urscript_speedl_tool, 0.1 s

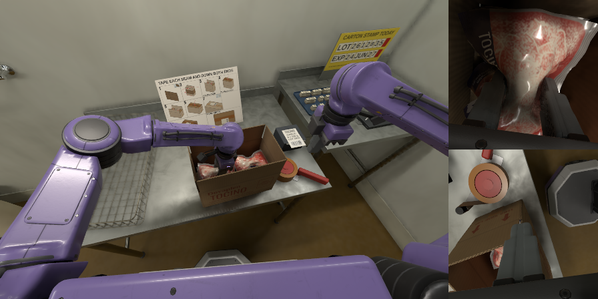R 263 405 299, 0 100 0, 7 0 -100, 0. L -21 608 334, -20 98 -5, -26 0 96, 40. Base. Head -4 54. Camera 732, 0 81 59, 100 0 0

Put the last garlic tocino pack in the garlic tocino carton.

speedl(in_tool([0.000, 0.000, 0.000, 0.00, 0.00, 0.00]), a=5) # right
rq_move(255) # right
speedl(in_tool([0.000, -0.001, 0.000, -0.07, -0.03, -0.01]), a=5) # left
rq_move(37) # left
set_base([0.000, 0.000, 0.00])
set_head([0.00, 0.00])
